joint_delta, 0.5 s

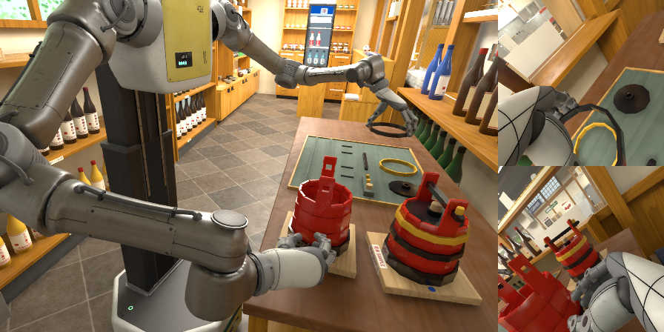R joints 13 56 -27 90 136 -39 -9, 569 -269 895, -11 95 -31, 99 12 0, 21, tips 16 32 134, 26 69 136, 7 69 136, -11 43 71. L joints 28 52 -24 99 48 -64 18, 692 388 956, 3 0 -100, -97 25 -2, 104, tips 7 23 127, 25 -122 129, 7 -123 129, -11 -122 127. Torso joints 801. Base. Camera 642 -734 1267, -36 83 -43, 91 42 4

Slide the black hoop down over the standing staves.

Rt500500500r500500500 L562434453650389319708500t497463509i499522506m500511502r500511503 B500500500
